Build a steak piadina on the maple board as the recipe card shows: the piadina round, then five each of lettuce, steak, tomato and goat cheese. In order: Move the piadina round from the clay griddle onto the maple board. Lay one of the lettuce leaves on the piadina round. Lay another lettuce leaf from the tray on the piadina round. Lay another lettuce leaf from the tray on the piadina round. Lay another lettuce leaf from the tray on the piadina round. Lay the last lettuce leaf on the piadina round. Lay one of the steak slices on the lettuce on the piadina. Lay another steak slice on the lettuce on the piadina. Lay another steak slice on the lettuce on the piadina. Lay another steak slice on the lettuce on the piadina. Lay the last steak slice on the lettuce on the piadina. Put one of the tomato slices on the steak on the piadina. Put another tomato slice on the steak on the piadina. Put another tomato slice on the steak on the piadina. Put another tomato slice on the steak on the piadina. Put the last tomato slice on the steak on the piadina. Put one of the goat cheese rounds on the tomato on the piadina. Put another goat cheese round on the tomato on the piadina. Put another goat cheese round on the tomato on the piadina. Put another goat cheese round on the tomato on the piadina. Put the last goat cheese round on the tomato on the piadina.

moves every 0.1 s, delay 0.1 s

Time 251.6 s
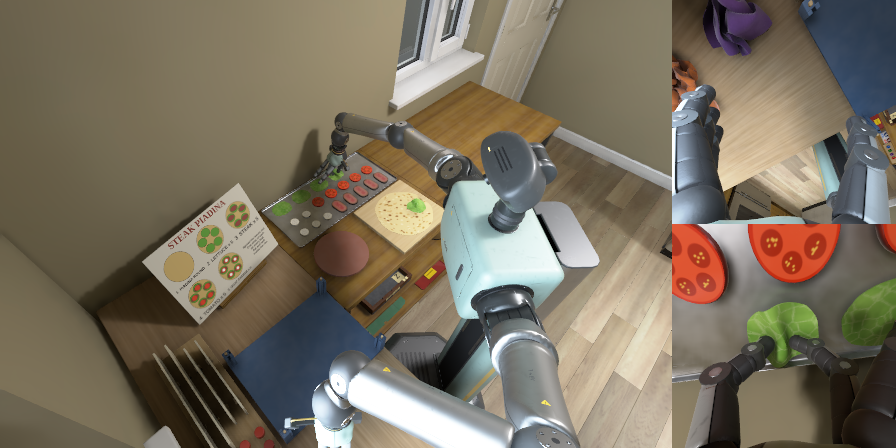C550 R503800581492598516417502444013t500482645i523602630m500512646r477600631e562705526 L499731294499600500498500600126t500576645i523426647m500426647r477426647e565634264

Rm500495500
Rt500505500m500495500
Rt500505500m500495500
Rt500505500m500495500
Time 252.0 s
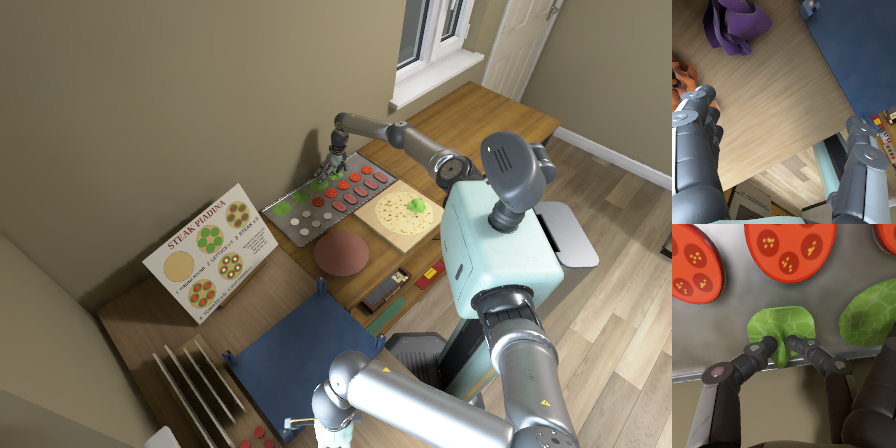C550 R502800581492598516417502444006t500484645i523602630m500508647r477600631e562705526 L499731294499600500498500600126t500576645i523426647m500426647r477426647e565634264

R500504498t500506500m500494500
Rt500507499m500494499
Rt500507499m500495499
Rt500508499
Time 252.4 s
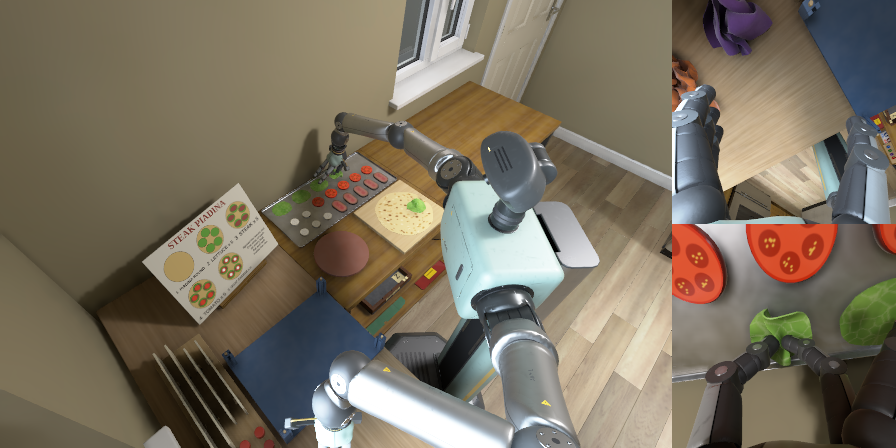C550 R502799581492598516417502444001t500486646i523602630m500505648r477600631e562705526 L499731294499600500498500600126t500576645i523426647m500426647r477426647e565634264

Rt500505498m500495498
Rt500508497i500499501m500489495r500501499
Rt500511495i500495504m500484492r500497502
Rt500512495i500492507m500484492r500494505
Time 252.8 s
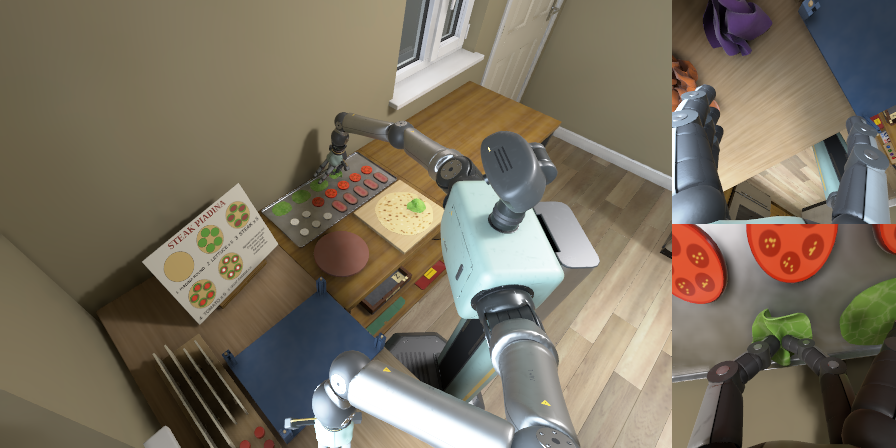C550 R502799581492598516417502444000t500487646i523602630m500505648r477600632e562705526 L499731294499600500498500600126t500576645i523426647m500426647r477426647e565634264

Rm500484492r500493505
R499504498i500494505r500495503
R499502498i500494505r500496502
R499501498r500494504
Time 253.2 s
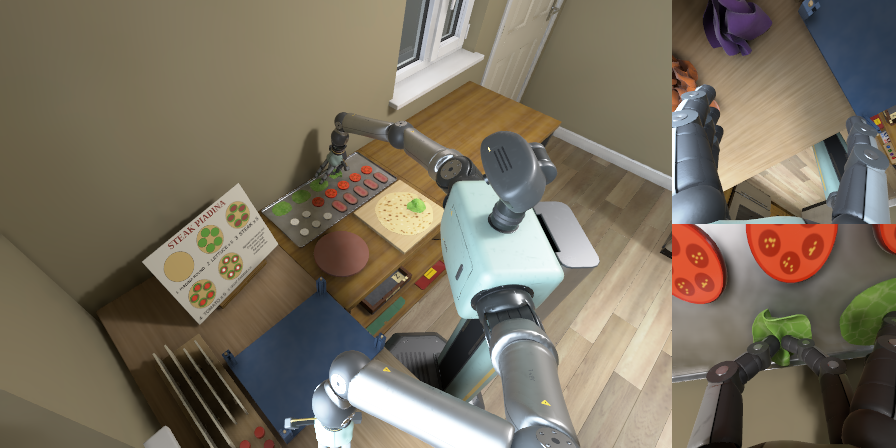C550 R502800581492598516417502444000t500487646i523595636m500504647r477591638e562705526 L499731294499600500498500600126t500576645i523426647m500426647r477426647e565634264

R500498498r500493504
R500494498i500497502r500493504
R502488499i500497502r500496502
R502481499t500509497m500488495r500496502
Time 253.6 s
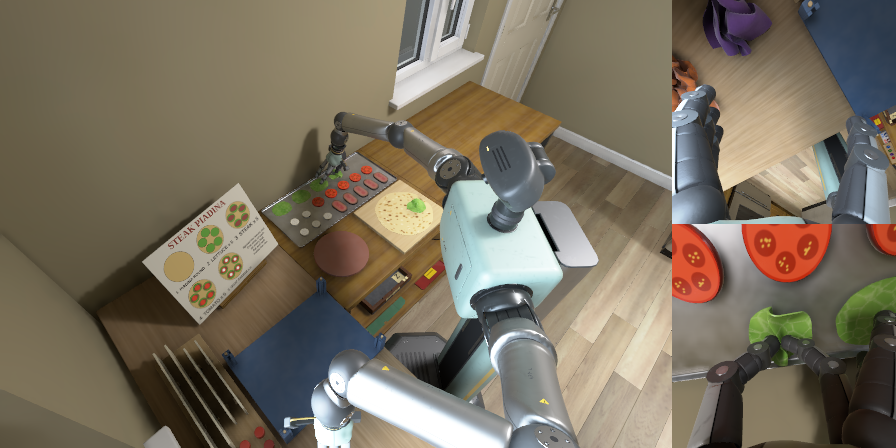C550 R502799581491599515417501444000t500487646i523590640m500504647r477584642e563704526 L499730294499600500498500600126t500576645i523426647m500426647r477426647e565634264

R505474497500501500500t500507497i500500499m500491496r500499500
R510467494500502500500i500503498r500502499
R520468488499504500500i500502498r500505497
R533476480498506500500i500499500m500490496
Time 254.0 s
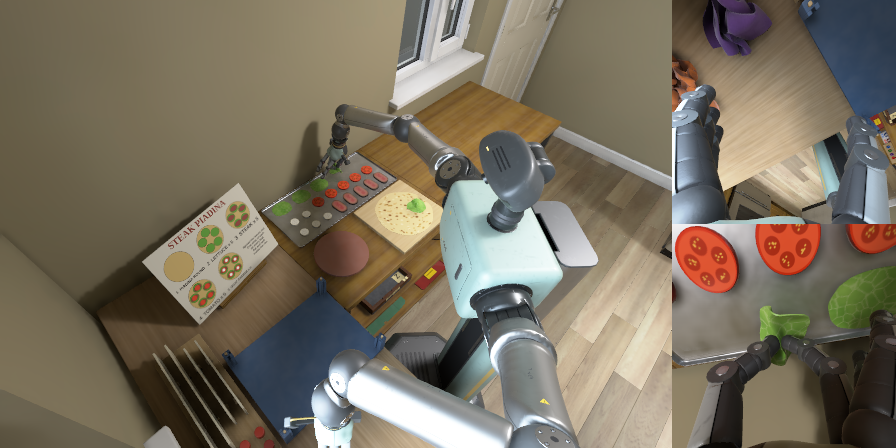C550 R503788580491598515416501445000t500487646i523588640m500504647r477582643e569699529 L499730294499600500498500600126t500576645i523426647m500426647r477426647e565634264

R540485473497508500500t500508497i500499501m500489495r500502499
R544493470496509500500t500509496i500496502m500488494r500498501
R545498469496509499500t500510496i500495503m500486494r500495502
R545500469496509499500t500511496i500497502m500485493r500495503e530464497
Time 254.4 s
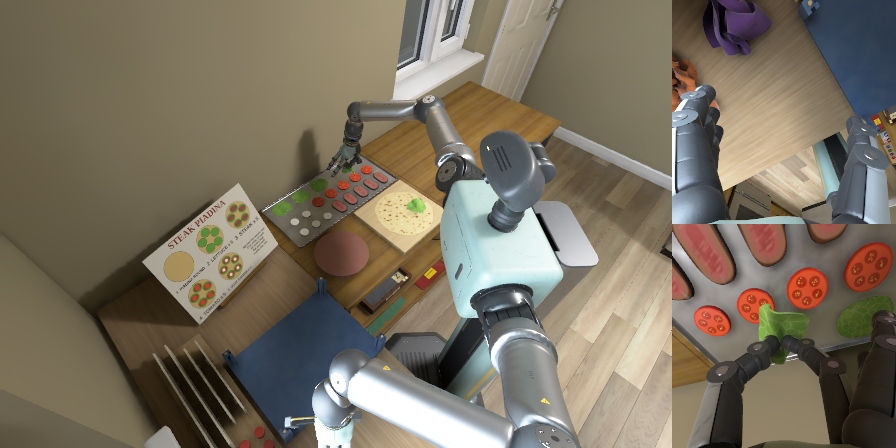C550 R519781569493599513411500455000t500487646i523588640m500504647r477585641e587681533 L499730294499600500498500600126t500576645i523426647m500426647r477426647e565634264

R545500469495510499500t500512495i500496502m500484492r500495502e529470495
R545500471496510499500
R546500471496509499500i500498501r500497501
R545499471496509499500i500498501
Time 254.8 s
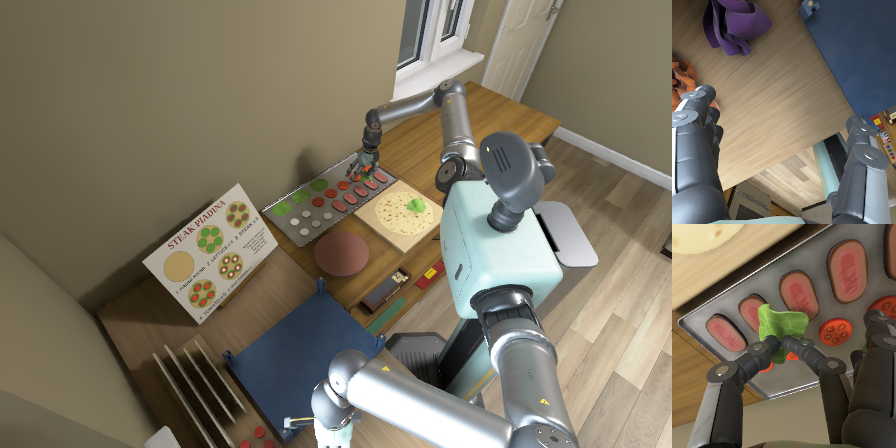C550 R539782556497600508405499469000t500487646i523582644m500504647r477579644e600667531 L499730294499600500498500600126t500576645i523426647m500426647r477426647e565635264

R545499470497509499500t500510496i500498501m500486494
R545500470497509499500t500508497i500499500m500490496r500501500
R543505472497509499500t500507497i500502499m500491496r500505498
R540512473497508499500i500505497r500507497
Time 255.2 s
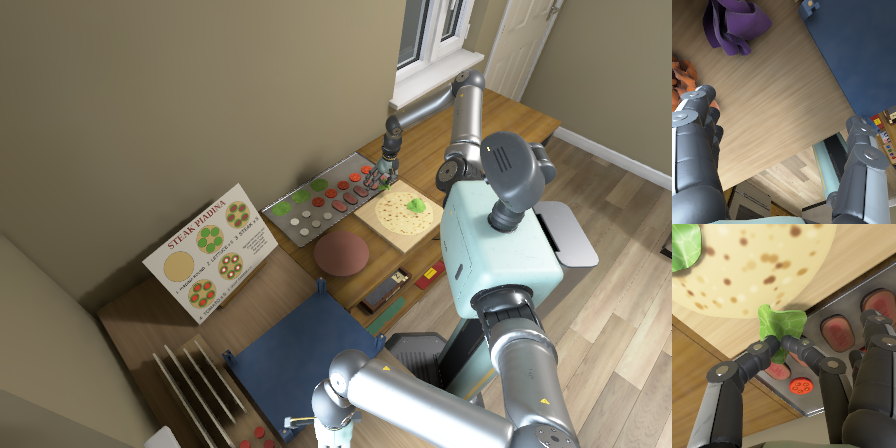C550 R559782543499600504402500483000t500487646i523580644m500504648r477578645e611656526 L499730294499600500498500600126t500576645i523426647m500426647r477426647e565635264

R531520479497506499500i500506497r500507497
R519526488498504499500i500505497r500505497
R509526495499502499500
R503520499r500502499
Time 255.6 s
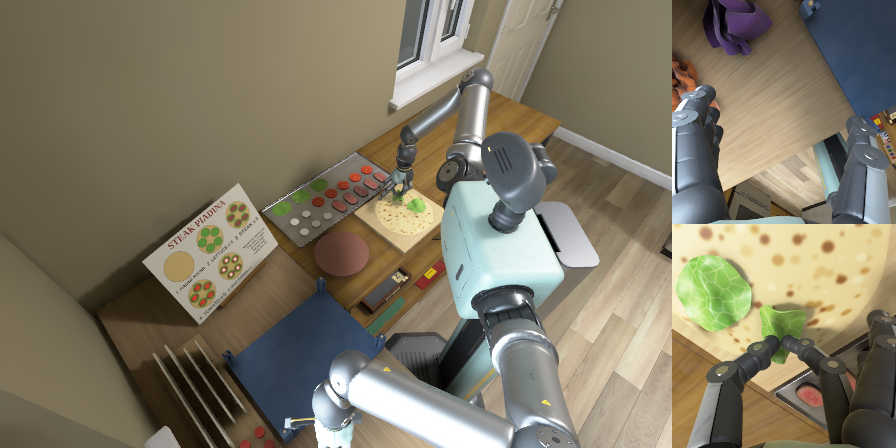C550 R572790533500600500400501492000t500487646i523586641m500504648r477586641e614656525 L499730294499600500498500600126t500576645i523426647m500426647r477426647e565635264

R501511500i500501499
R501504499i500501499
Rm500490496
Rt500508497i500499501m500489495
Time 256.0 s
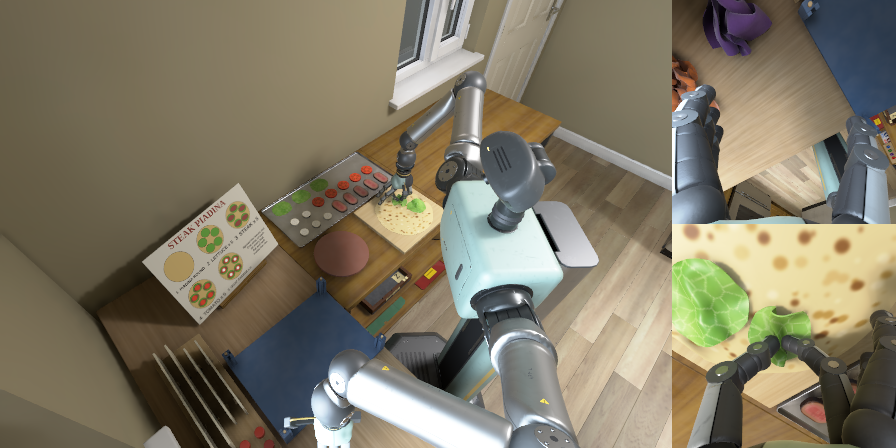C550 R573795533501600500400501493000t500487646i523587640m500504647r477588640e612659527 L499731294499600500498500600126t500576645i523426647m500426647r477426647e565634264

R501500500t500510496i500496502m500487494r500499501
Ri500494503r500497501
Ri500493503
Ri500495503r500498501
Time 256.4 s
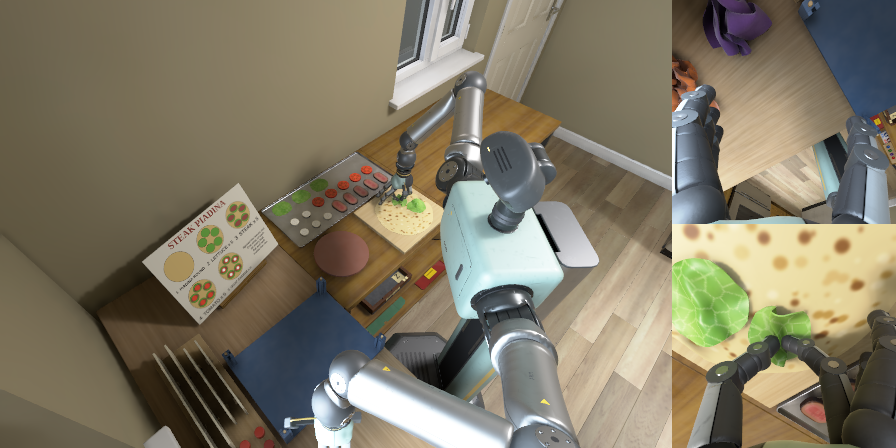C550 R573795533501600500400501493000t500487646i523584642m500504647r477587641e612659527 L499731294499600500498500600126t500576645i523426647m500426647r477426647e565635264

Rr500495503
R501499500i500497502r500494503
Rr500496502
Rr500498501
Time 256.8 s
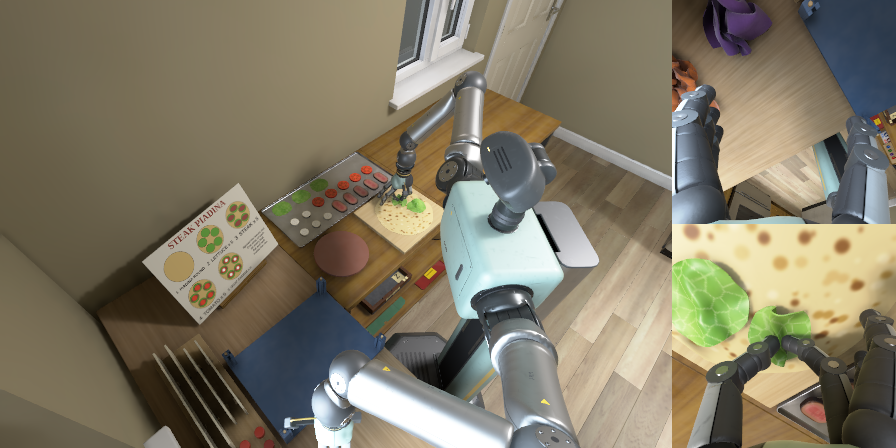C550 R573795533501600500400501493000t500487646i523579644m500504647r477582644e612659527 L499731294499600500498500600126t500576645i523426647m500426647r477426647e565635264

Rr500498501
R501500499t500509497i500501500m500488495r500498500
R501501499500498500500t500503498i500508496m500497497r500507496
R502501499500497500500t500494499i500514492m500510499r500518489
R502502499500496500500t500489499i500520487m500517499r500518489
R501501499500496500500t500488500i500516488m500519500r500513491
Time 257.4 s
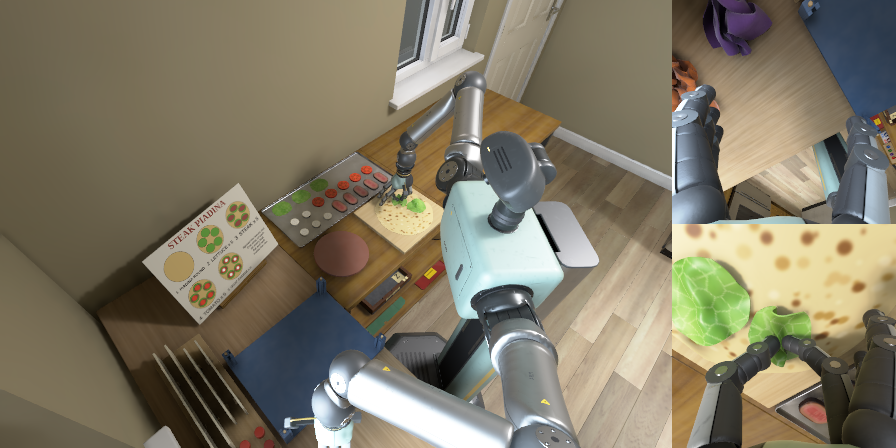C550 R573795533501600500400501491000t500487645i523582643m500505647r477583643e611659527 L499730294499600500498500600126t500576645i523426647m500426647r477426647e565635264

R501500500500496500500t500488501i500511491m500516501r500510493
R501500500500496501500t500490501m500512501
R500499500500497501500t500492500m500509501
R501499500500497500500m500507501
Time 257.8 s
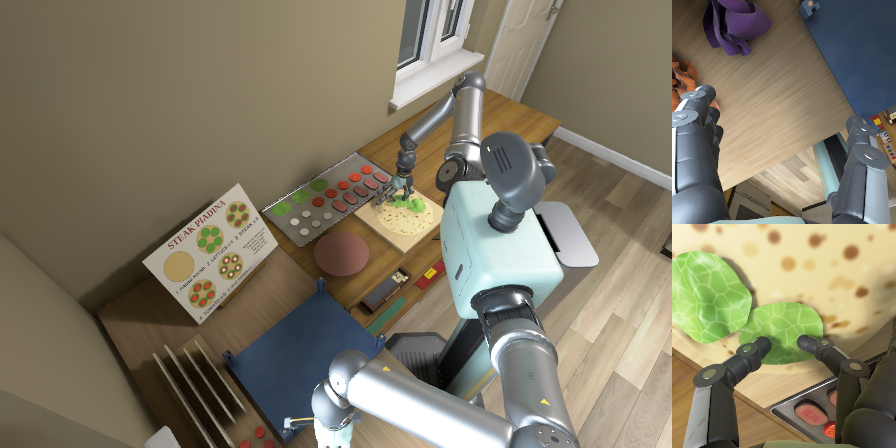C550 R573796533501600500401501485027t500477644i523601630m500522646r477602630e611659527 L499731294499600500498500600126t500576645i523426647m500426647r477426647e565635264

R501498499500496500500t500498500m500502500
R500497499500496500500t500503500i500499501m500498500r500500499
R501494500500497500500i500498502r500499500
R500490500500498500500m500497500
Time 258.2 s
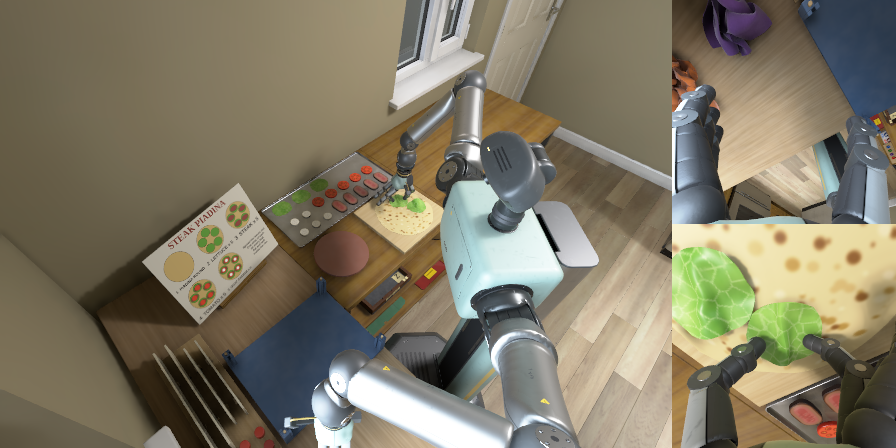C550 R573795533501600500402501479036t500473644i523602629m500527646r477601631e611658527 L499730294499600500498500600126t500576645i523426647m500426647r477426647e565635264

R498484500t500500501i500501499m500500501r500504497
R492481502501498500500t500499500
R477482507501495501500t500501500i500501500m500499500r500504496
R463487512501494501500i500501499m500498500r500504497
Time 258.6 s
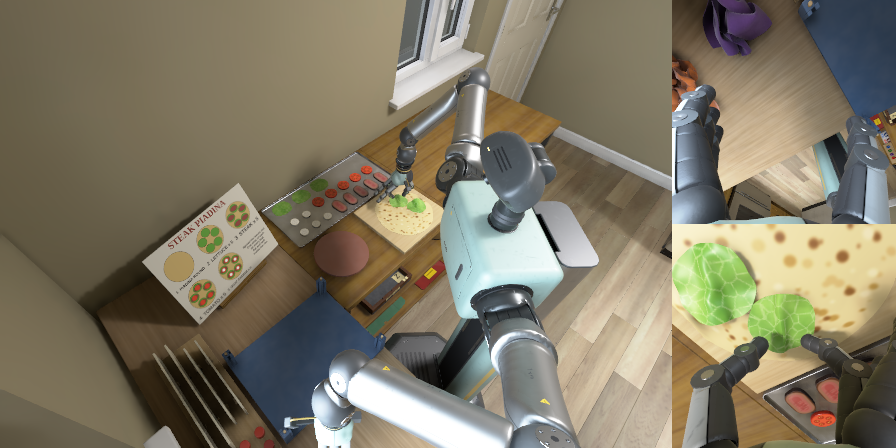C550 R571789534501600501403501476033t500475645i523601630m500525647r477599632e613655525 L499730294499600500498500600126t500576645i523426647m500426647r477426647e565635264

R454494516502493501500t500501500i500500501r500502498
R451498516502491502500i500498501r500502498
R450499516502491502500i500501500r500502498
R449498517503491501500
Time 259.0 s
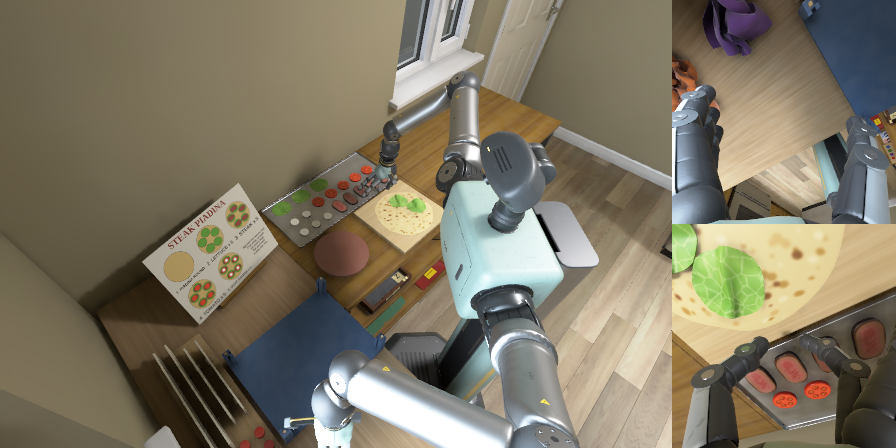C550 R552786540498600503406499465030t500475645i523601630m500524647r477601630e606660529 L499731294499600500498500600126t500576645i523426647m500426647r477426647e565635264

R450498516503492501500m500499500
R450499515502492502500
R449499516503491502500
R449499517503491501500
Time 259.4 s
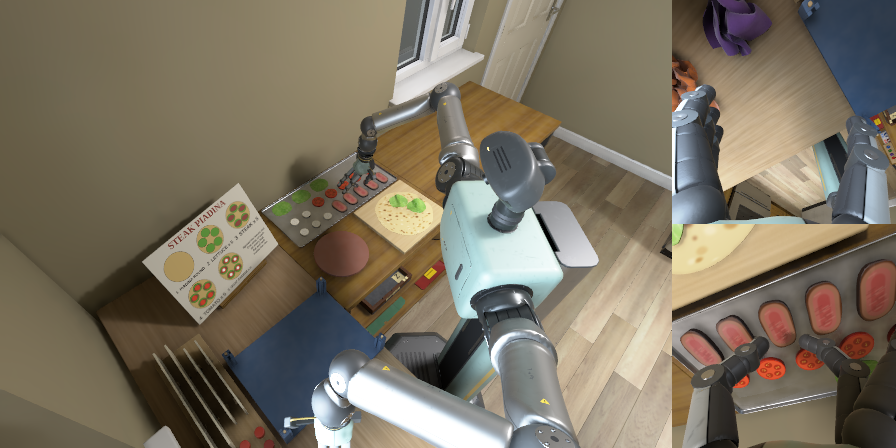C550 R529786548496600505412499453030t500475645i523603629m500523647r477603629e594674533 L499730294499600500498500600126t500576645i523426647m500426647r477426647e565635264

R450499517503492501500
R449499516503492502500
R450499516504491501500
R452501515504491501500e451531484
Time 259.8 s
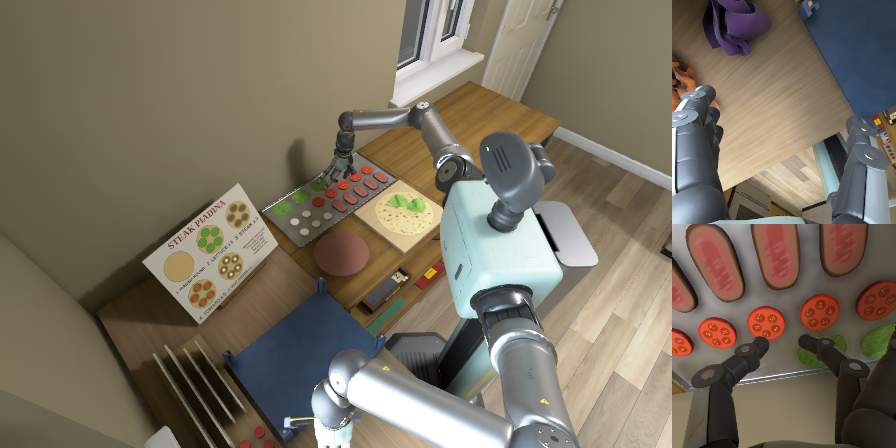C550 R506786556493599508418499442029t500475645i523603629m500523647r477603629e578692532 L499730294499600500498500600126t500576645i523426647m500426647r477426647e565635264

R455507513503492501500e449522480
R463512511503494501500e454516479
R479517506e470511484
R492517504502499501500
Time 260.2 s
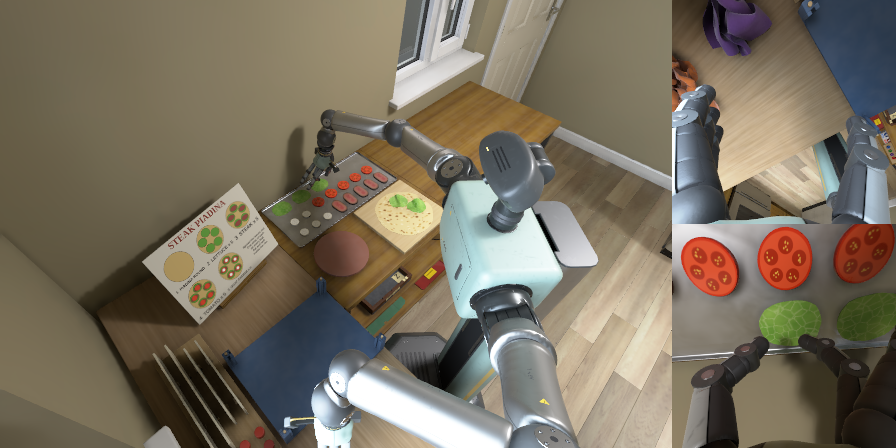C550 R486790562491599510426500433029t500475645i523603629m500523647r477603629e557703524 L499731294499600500498500600126t500576645i523426647m500426647r477426647e565635264

R499509502
hold
hold
hold
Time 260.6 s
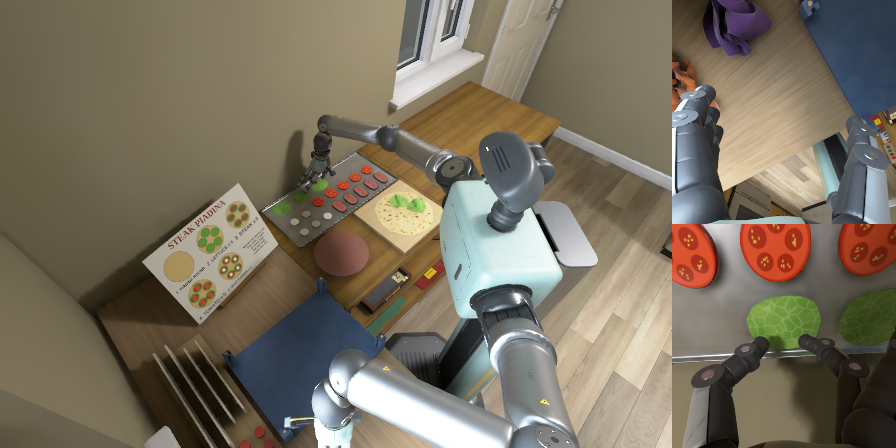C550 R484794563491599511427501432029t500475645i523603629m500523647r477603629e554705522 L499730294499600500498500600126t500576645i523426647m500426647r477426647e565634264

R500506499500499500500
R500514499
R500515499
R501510500
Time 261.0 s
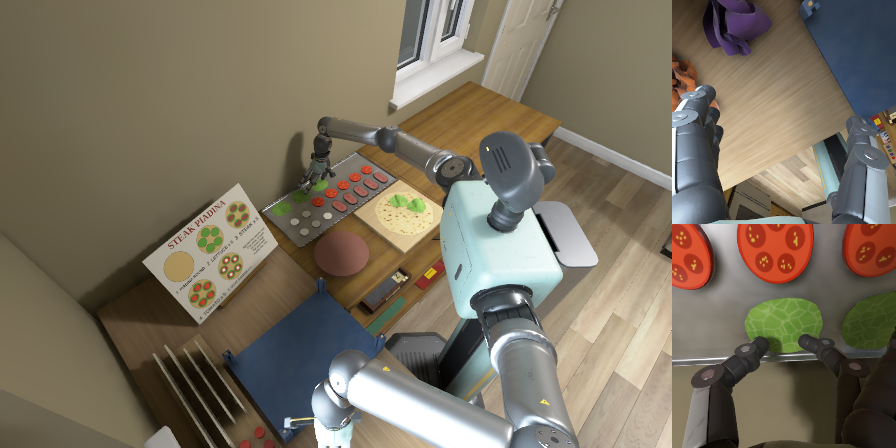C550 R484798563491599511427501432029t500475645i523603629m500523647r477603629e552707521 L499731294499600500498500600126t500576645i523426647m500426647r477426647e565635264

R502505500
hold
hold
R502502499500500499500
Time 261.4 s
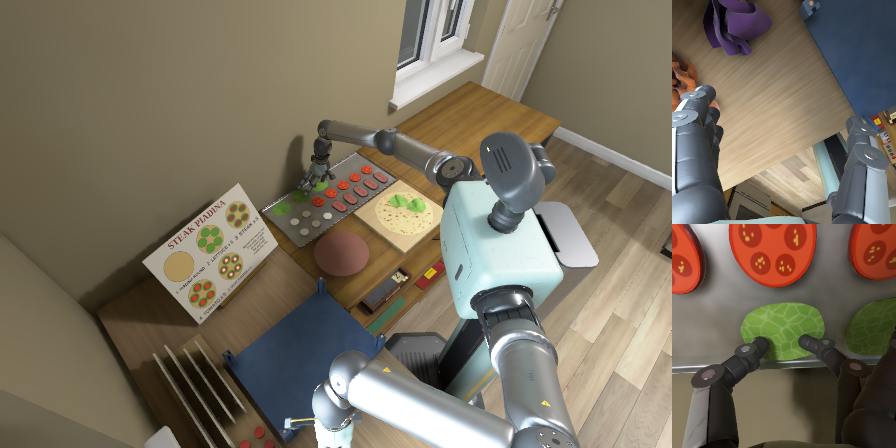C550 R484800563490599511427500432029t500476645i523603629m500523646r477603629e551708520 L499731294499600500498500600126t500576645i523426647m500426647r477426647e565634264

Rt500500501
hold
Rt500501501m500499501
Rt500504500m500496500
Rt500505500m500495500
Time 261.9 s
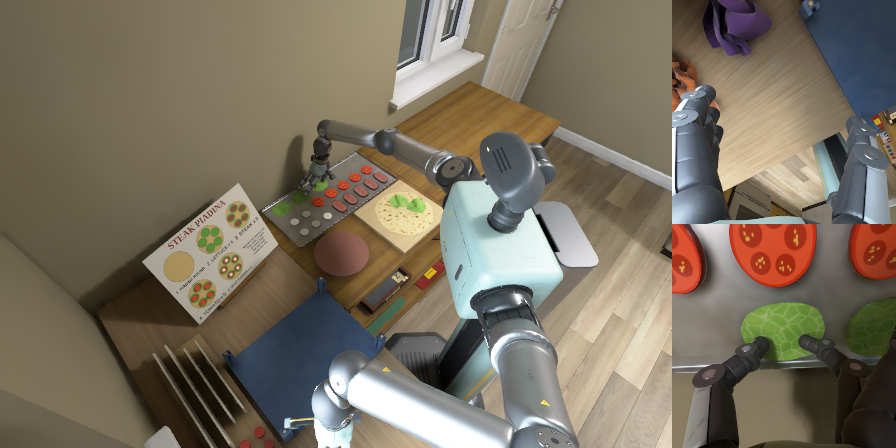C550 R484800563491599511427501432029t500476645i523603629m500523646r477603629e551708520 L499731294499600500498500600126t500576645i523426647m500426647r477426647e565635264

R502503499t500506500m500495500
Rm500495500
Rt500505500m500495500
Rt500506500m500495500
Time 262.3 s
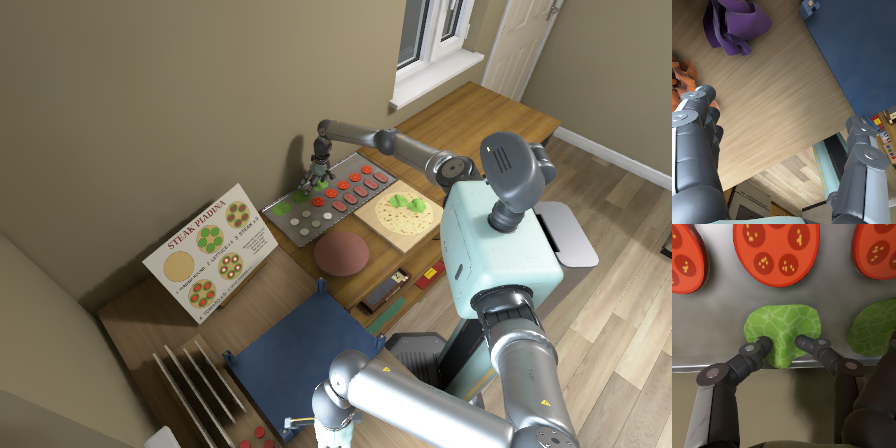C550 R484800564491599512427501432021t500480645i523603629m500518647r477603629e551708520 L499730294499600500498500600126t500576645i523426647m500426647r477426647e565634264

Rm500495500
Rt500506500m500495500
Rt500506500m500495500
Rt500506500m500495500
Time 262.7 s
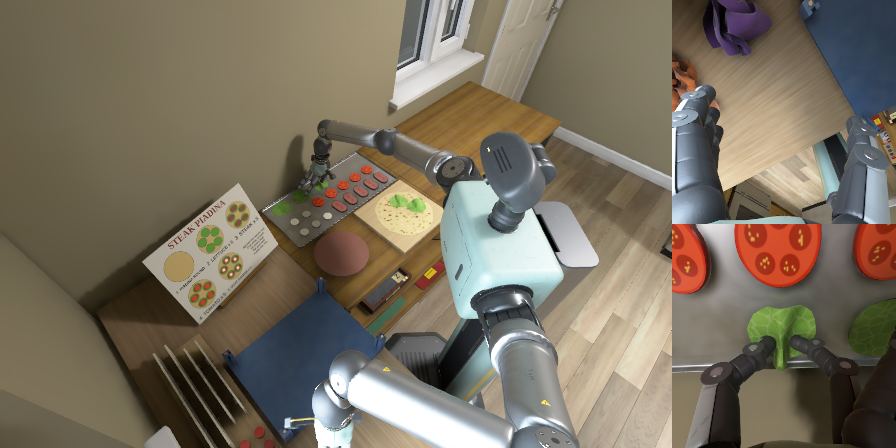C550 R484800564491599512427502432012t500483645i523603629m500513647r477603629e551708520 L499731294499600500498500600126t500576645i523426647m500426647r477426647e565634264

Rt500506500m500495500
Rt500506500m500495500
Rt500506500m500495500
Rt500502499m500494499
